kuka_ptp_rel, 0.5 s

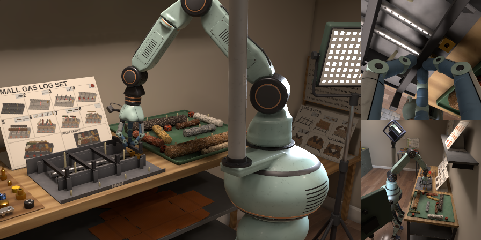R joints -31 33 110 5 31 117, 401 271 77, 0 10 -100, 0 -100 -10, 8, tips 0 -15 146, 7 8 143, -7 8 143. Torso joints 317. Base. Camera -848 1095 636, 73 -62 -30, -64 -77 3

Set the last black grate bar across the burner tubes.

PTP_REL {A1 0.24, A2 2.74, A3 -0.36, A4 0.21, A5 -2.56, A6 -1.01}
GRIP(0.0)
